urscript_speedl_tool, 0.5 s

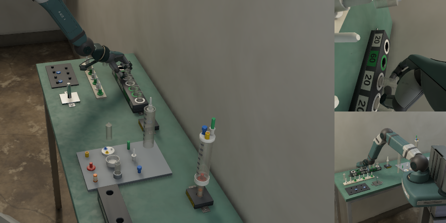R -101 927 1639, 67 71 -20, 35 -6 94, 8, tips 18 31 106, 18 62 108, 6 45 65. Base. Camera 980, 3 56 83, 100 -6 0

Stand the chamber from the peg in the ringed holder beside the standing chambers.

speedl(in_tool([0.000, 0.000, 0.000, 0.00, 0.00, 0.00]), a=5)
rq_move(214)
set_thumb([0.001, -0.013, 0.004])
set_index([-0.002, 0.018, 0.004])
set_middle([0.000, 0.000, 0.000])
set_base([0.000, 0.000, 0.000])
